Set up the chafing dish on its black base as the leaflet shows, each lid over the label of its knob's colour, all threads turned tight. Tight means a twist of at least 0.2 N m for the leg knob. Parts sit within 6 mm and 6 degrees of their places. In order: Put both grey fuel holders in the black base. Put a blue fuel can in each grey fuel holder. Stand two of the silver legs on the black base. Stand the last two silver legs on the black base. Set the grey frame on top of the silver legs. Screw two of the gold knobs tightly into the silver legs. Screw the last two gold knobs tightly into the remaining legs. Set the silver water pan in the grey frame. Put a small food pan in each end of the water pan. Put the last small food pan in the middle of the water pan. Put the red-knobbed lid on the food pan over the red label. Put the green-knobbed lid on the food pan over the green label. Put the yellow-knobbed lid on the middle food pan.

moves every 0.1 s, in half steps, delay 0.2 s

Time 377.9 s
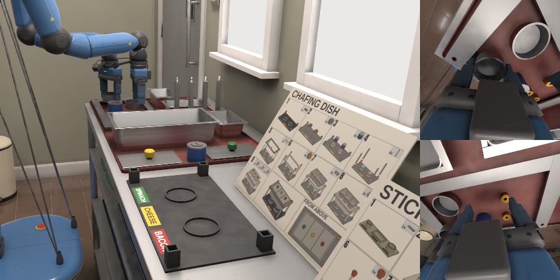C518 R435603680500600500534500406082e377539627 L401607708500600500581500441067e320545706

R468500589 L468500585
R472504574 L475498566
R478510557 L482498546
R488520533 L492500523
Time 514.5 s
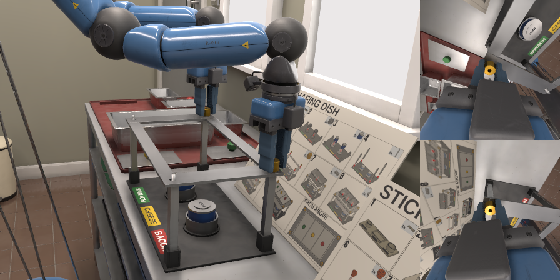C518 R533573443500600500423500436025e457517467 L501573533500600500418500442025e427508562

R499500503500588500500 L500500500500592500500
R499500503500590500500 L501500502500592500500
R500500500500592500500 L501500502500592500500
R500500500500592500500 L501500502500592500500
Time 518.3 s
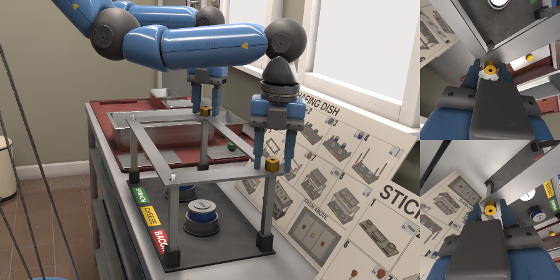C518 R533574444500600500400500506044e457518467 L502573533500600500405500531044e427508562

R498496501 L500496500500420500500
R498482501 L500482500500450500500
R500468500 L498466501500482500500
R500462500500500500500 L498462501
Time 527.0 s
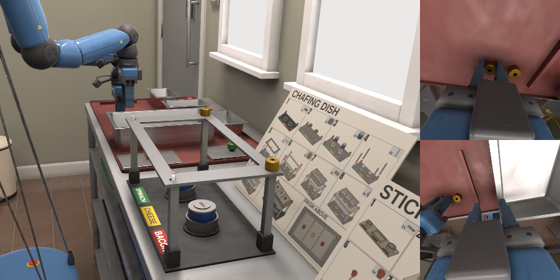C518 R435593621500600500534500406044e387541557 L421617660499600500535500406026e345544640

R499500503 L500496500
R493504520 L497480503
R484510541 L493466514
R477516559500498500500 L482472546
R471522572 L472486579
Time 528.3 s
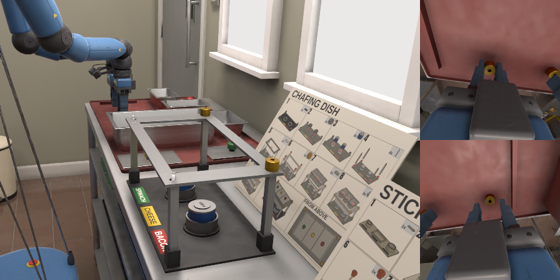C518 R426608647500600499535499406044e391532577 L410611687499600500535500406026e344544644

hold
hold
R500500500
hold
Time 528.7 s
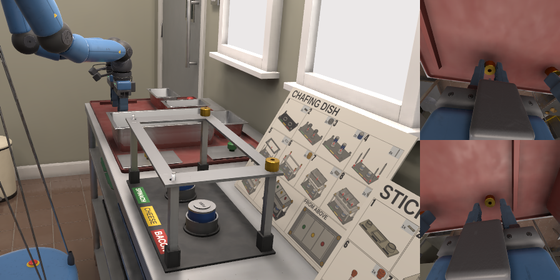C518 R425609647500600500535500406044e391532577 L411611687499600500535500406026e344544644

R500506500
R500520500
R500528500
R499528498
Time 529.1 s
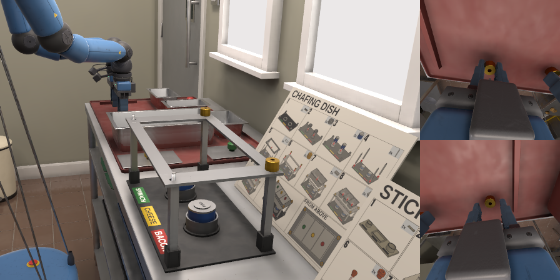C518 R426610647500600500535500406044e391532577 L411611687499600500535500406026e344544644

R499522498
R500514500
R500506500
R500502500
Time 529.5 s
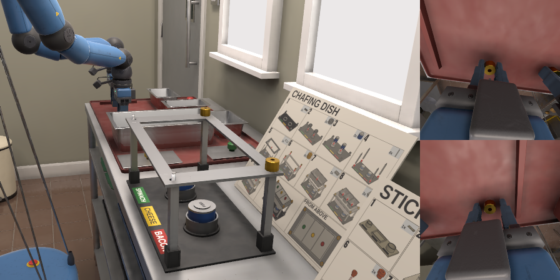C518 R425616647500600500535500406044e392531579 L411611687499600500535500406026e344544644

R500500500500500500470
hold
hold
R499500498
hold
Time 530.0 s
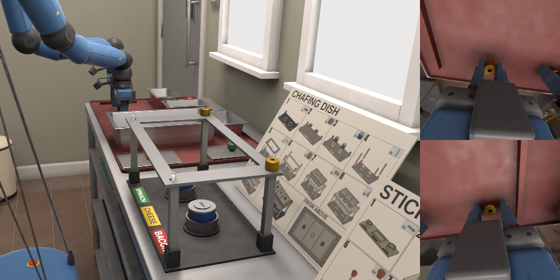C518 R426617647500600500535500406043e392530580 L411611687499600500535500406026e344544644

hold
R500496500
R500476500
R500450500500498500500
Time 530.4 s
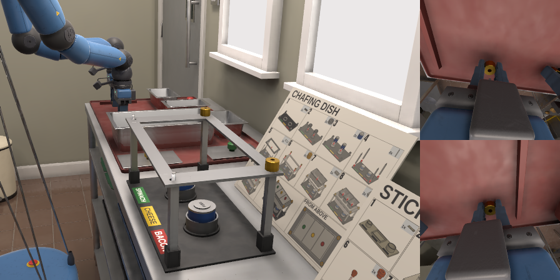C518 R426617647500600500535500406026e392530580 L411611687499600500535500406026e344544644

R500426496500490500500
R504414488500484500500 L502496495
R516426465500482500500 L512486476500492500500
R529448440500482500500 L524476453500484500500
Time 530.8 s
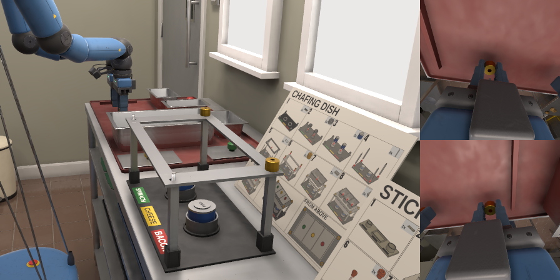C518 R426602646500600500541500409026e390534575 L411610687499600500535500406026e344544644

R538466419500482500500 L535468432500480500500
R542476409498480501500 L544462417500474500500
R544480406498480501500 L548460411499472498500
R544478406500482500500 L548458411499472498500
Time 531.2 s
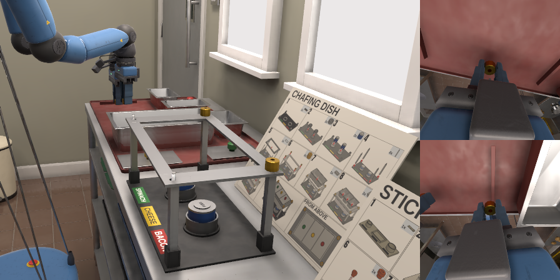C518 R432593632500600501552501414026e389537566 L417605675499600500546501411026e344544642

R544478406499482498500 L546458412498472501500
R544478406497482499500 L547458414498472501500
R544478406498480501500 L547458414499472498500
R546480407500480500500 L548458411499472498500
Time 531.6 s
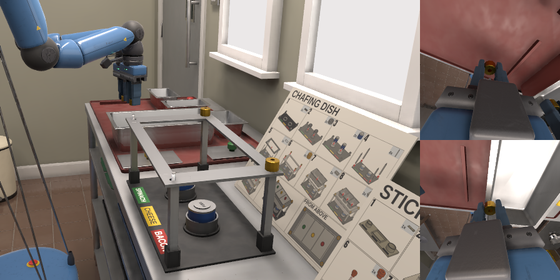C518 R443588609500600501565500424026e387541553 L428595653499600500566501425026e350543640

R545480406499482498500 L548458411498472501500
R545478406497482499500 L548458411498472501500
R544478406497482499500 L546458412500472500500
R544478408498482501500 L546458412499472498500
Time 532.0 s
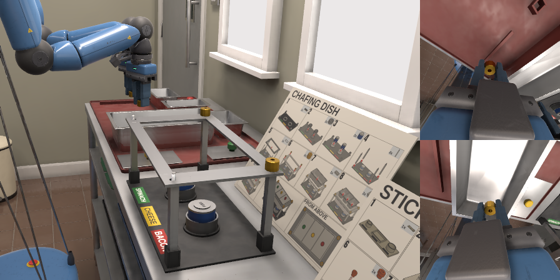C518 R453583588500600501575501434026e387543546 L439586634500600500581500441026e360541636

R544478408500480500500 L547458414499472498500
R546478407499480498500 L547458414498472501500
R545478406499482498500 L546458412498472501500
R546478407498482496500 L546458412500472500500
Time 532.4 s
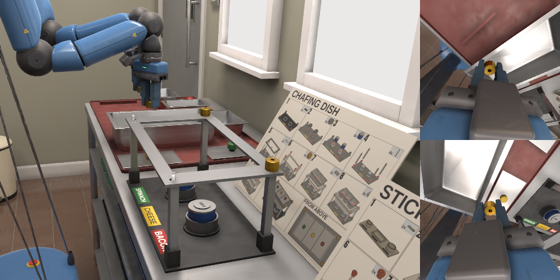C518 R461579570500600501583501445026e389542543 L448578617500600501590500457026e369537631

R546478407498482494500 L548458411499472498500
R546478407498482494500 L547458414499472498500
R546478407498482496500 L545458414499472498500
R546476407498480496500 L544458417500472500500
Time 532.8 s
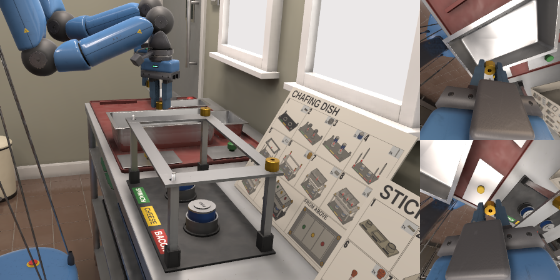C518 R471575550502600501590498457026e394541540 L458569597500600500598500478026e382529622

R544476406497480497500 L535466433500478500500
R544478406497482497500 L526476453499486498500
R544476408497482499500 L512488476497492499500
R542476409498482501500
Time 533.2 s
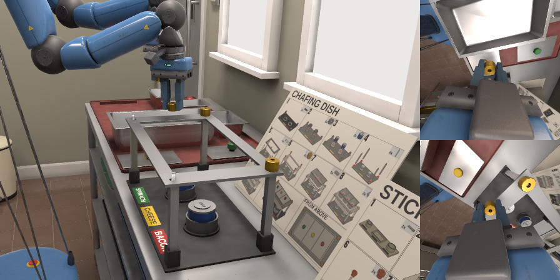C518 R481570529504600500596496471026e402539534 L467561581500600501600500496026e394517612

R542476409497482503500
R541476410498482505500
R542476409500480504500
R541478412502482504500
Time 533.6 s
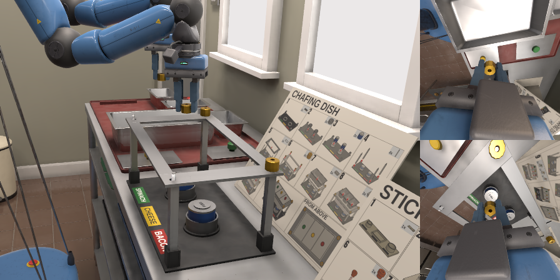C518 R492564506502600500599498486026e417531524 L468560579500600500600500498026e395515610

R531482429501486502500
R521486450498490501500
R510492476 L498498501
hold
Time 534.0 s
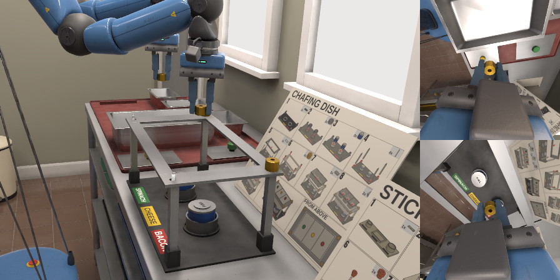C518 R499561491499600501600501497026e425524517 L468560579500600500600500498026e395515610

R499498503499500498500
hold
hold
B498497500
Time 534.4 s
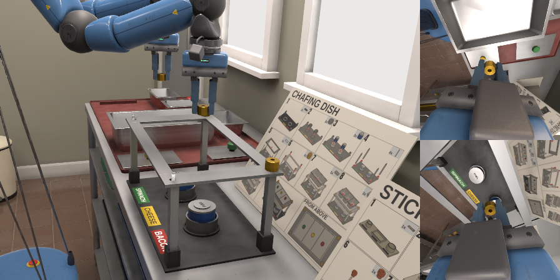C518 R500560489500600500600500498026e427522515 L468560579500600500600500498026e395515610

B495492500
B491485500
L498498494502500499500 B488479500
B485474500
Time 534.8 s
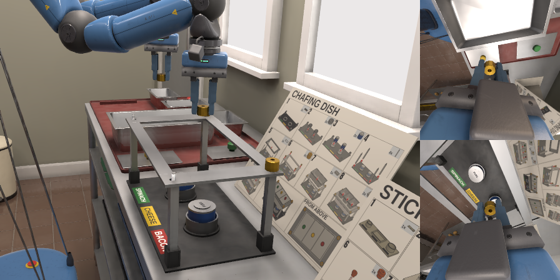C518 R500560487500600499600500498026e427522514 L468560577500600499600500498026e395515609

B483470500
B481467500
B479465500
B479464500
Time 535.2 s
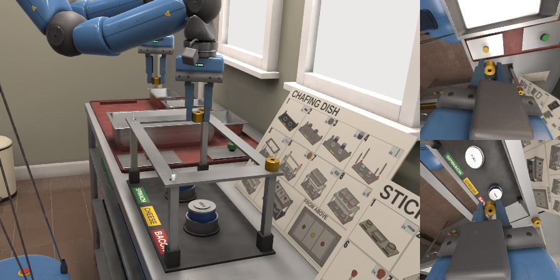C518 R497561471500600500600500498026e424522497 L465560560500600500600500498026e392515592

B479463500
B479463500
B479464500
B481467500
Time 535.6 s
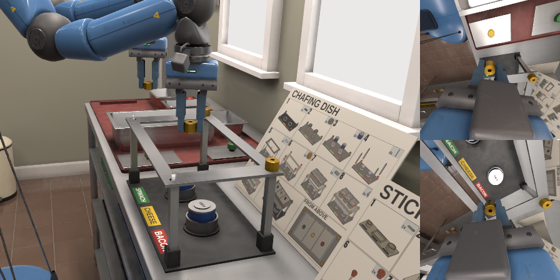C518 R493560452500600500600500498026e420522478 L461560542500600500600500498026e389515573

B483471499
B485475499
B488480500
B492486501
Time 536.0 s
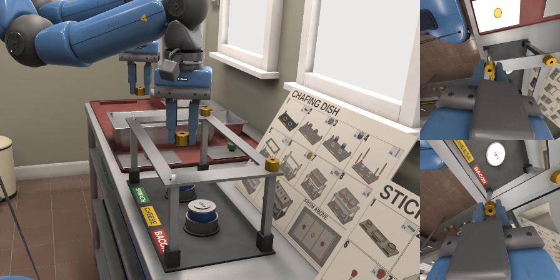C518 R491561437500600500600500498026e418522466 L459560527500600500600500498026e387515561

B495491500
hold
hold
R499498503 L499500503
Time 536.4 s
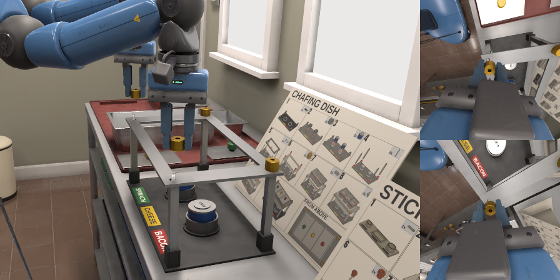C518 R489561431500600500600500498026e417522458 L458560521500600500600500498026e385515553

R494506500 L496508500
R488516496 L491518495
R491524495 L493524494
R497526497 L497526497
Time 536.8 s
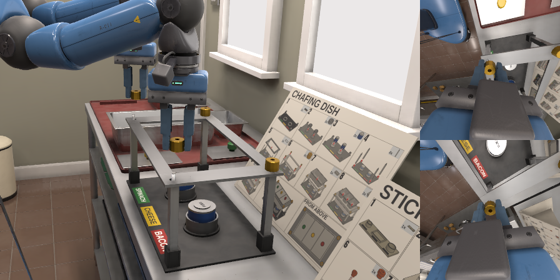C518 R489562432500600500600500498026e415523458 L457562521500600500600500498026e385515553

R500522500 L500522500
R501514502 L501514502
R501506502
R498500501 L499500503
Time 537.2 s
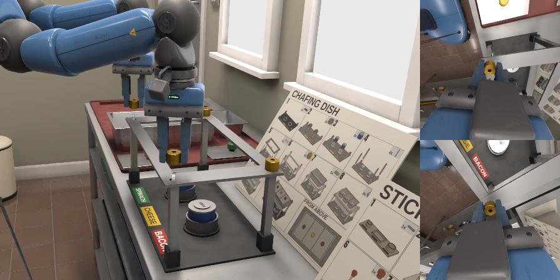C518 R488567431500600500600500498026e414524458 L457567520500600500600500498026e384516553

hold
hold
hold
hold
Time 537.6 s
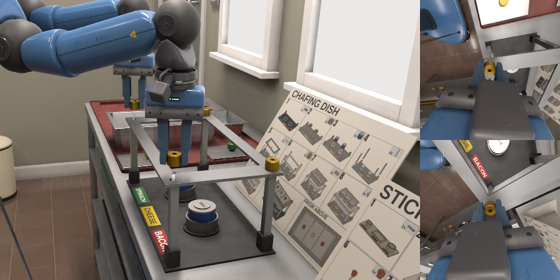C518 R488568431500600500600500498026e414524458 L457567521500600500600500498026e384516553

L499498498
R500496500
hold
R497498499
hold
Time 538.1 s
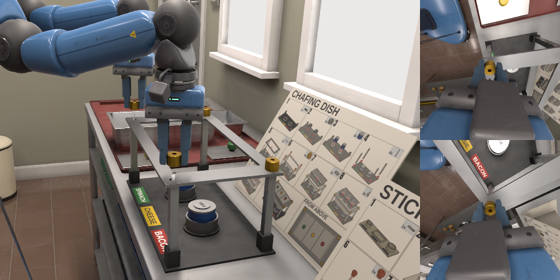C518 R488567431500600500600500498026e414524458 L457567521500600500600500498026e384516553

hold
R501504491 L498504490
R501508482 L497508482
R500510485 L498510484
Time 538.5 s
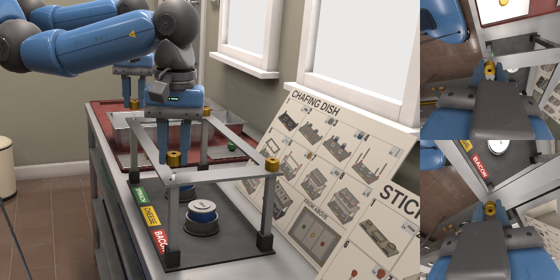C518 R488568431500600500600500498026e414524458 L457567520500600500600500498026e384516552

R500512489 L498510490
R500512496 L498512496
R498512501 L500512500
R499512503 L500512500
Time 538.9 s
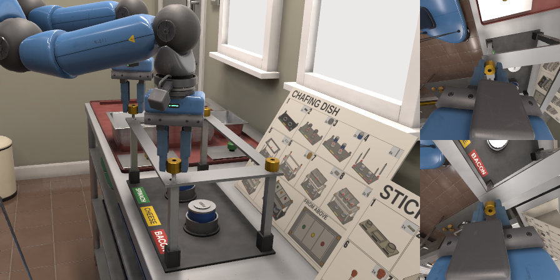C518 R488570428500600500600500498026e415523457 L457570517500600500600500498026e384515551

R501512502 L498512501
R500506500
hold
L500504500
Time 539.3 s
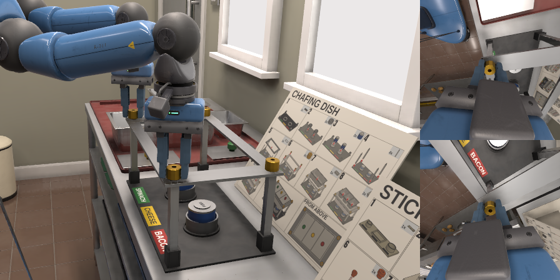C518 R488572428500600500600500498026e415523457 L456572517500600500600500498026e384515551

hold
R500504500500508500500 L500504500500508500500
R500504500500546500500 L500504500500546500500
R500504500500586500500 L500504500500586500500
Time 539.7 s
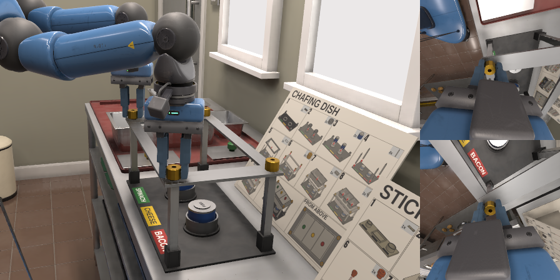C518 R488572428500600500600500497026e415523457 L456572517500600500600500497026e384515551

R500504500500604500500 L500504500500604500500
R498504501500608500500 L500504500502608499500
R498504501500610500500 L500504500500610500500
R498504501500608500500 L500504500500608500500
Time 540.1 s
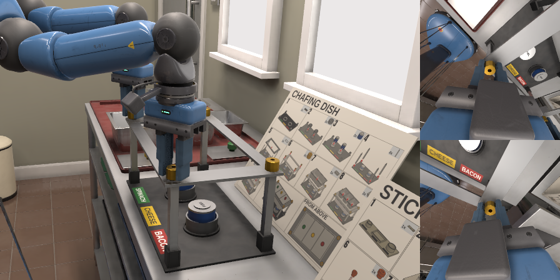C518 R488572428500600500579500439026e415523457 L456572517500600500579500439026e384515551

R500504500502608499500 L500504500500608500500
R500504500502608499500 L500504500500610500500
R500504500501608502500 L500504500500608500500
R500504500501610502500 L500504500500608500500
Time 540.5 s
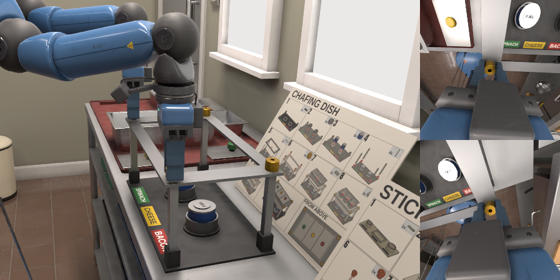C518 R488572428501600500499500400026e414524457 L456572517500600500499500400026e384515551

R498504501502610499500 L500504500500608500500
R498504501502608499500 L500504500500610500500
R499504503500608500500 L500504500500610500500
R501504502500608500500 L500504500500608500500
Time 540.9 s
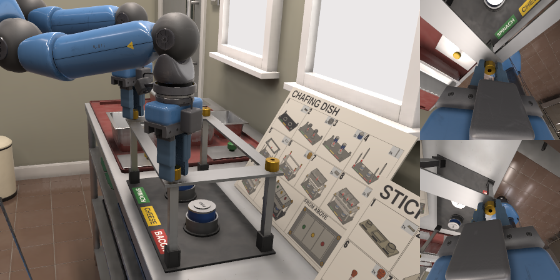C518 R488572428501600500433500425026e414524457 L456573517500600500434500425026e384515551

R501504502502608499500 L500504500500608500500
R500504500502608499500 L500504500500608500500
R500504500502608499500 L500504500501608502500
R501504502502610499500 L500504500501610502500
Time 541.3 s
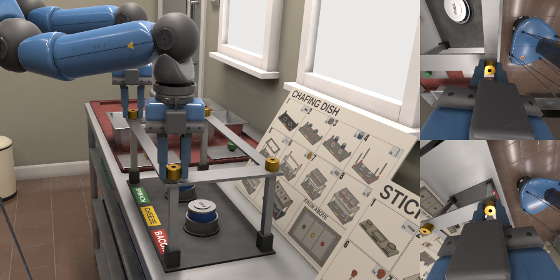C518 R488573428500600499400500507026e414524457 L456573517501600500400501507026e384515551

R501504502502608499500 L500504500500610500500
R501504502502608499500 L500504500500608500500
R501504502502610499500 L500504500500608500500
R501504502502608499500 L501504502500608500500
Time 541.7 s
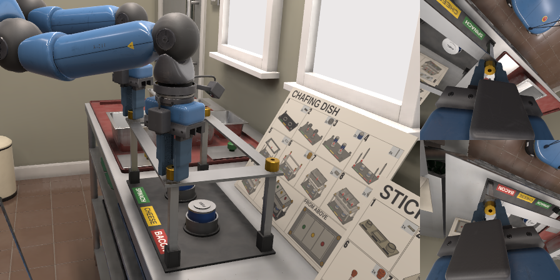C518 R488573428500600499429500571026e414524457 L456573517500600500430500571026e384515551

R500504500502608499500 L501504502500608500500
R500506500502600499510 L500504500502602499510
R503506501502564499500 L500504500502564499500
L500504500500522500500
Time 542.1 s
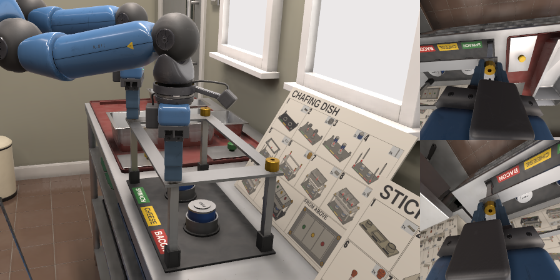C518 R488573428500600500503500600026e414524457 L456573517500600500502500600026e384515551

R501506502500504500500
hold
hold
hold
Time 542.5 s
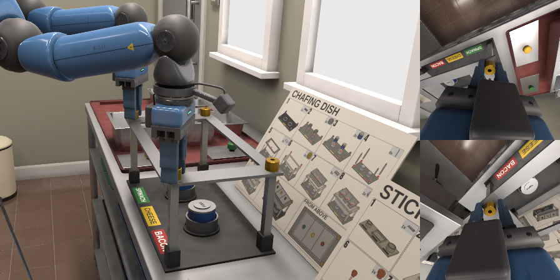C518 R488573428500600500521500598036e414524457 L456573517500600500521500598026e384515551

hold
R499498498500492500500 L500500500500494500500
R499498498500456500500 L500498500500458500500
R500498500500418500500 L500498500500418500500
